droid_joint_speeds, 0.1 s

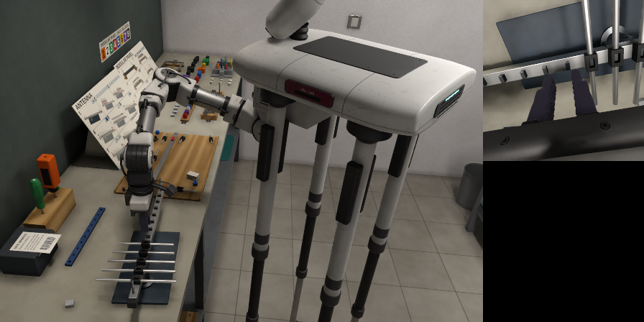R joints -28 108 -95 109 105 -79 91, 300 470 134, -1 1 -100, -69 72 1, 22. Torso joints 678. Base. Camera -476 970 917, 55 -64 -53, -74 -67 4

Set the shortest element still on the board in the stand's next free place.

[0.65, -0.04, 0.10, 0.38, -0.08, -0.04, -0.87, 0.78, 0.002, 0.000, 0.000, 0.00]
